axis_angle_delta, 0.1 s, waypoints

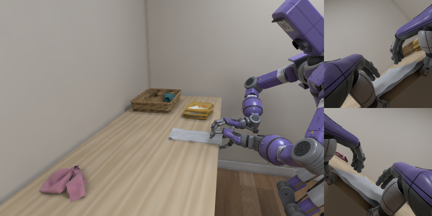R 505 -47 808, 70 25 -67, 63 22 74, 58, tips 15 10 125, 21 83 125, 4 83 125, -13 84 122. L 505 52 808, 69 -26 -67, -63 24 -74, 58, tips 15 -10 124, 21 -83 125, 4 -83 125, -13 -84 122. Base. Camera 503 1125 1333, 26 -92 -30, -96 -26 -3

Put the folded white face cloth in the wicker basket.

right position: -0.2 -0.1 0.0; rotation: -0.76 0.65 -0.06 0.7; gripper: 4.8; thumb: 0.0 0.5 0.0; index: 0.0 -0.5 0.0; middle: 0.0 -0.5 0.0; ring: 0.0 -0.5 0.0
left position: -0.2 0.1 0.1; rotation: 0.86 0.51 -0.02 0.7; gripper: 4.6; thumb: 0.0 -0.7 0.0; index: 0.0 0.5 0.0; middle: 0.0 0.5 0.0; ring: 0.0 0.5 0.0
base: 0.0 0.0 0.0
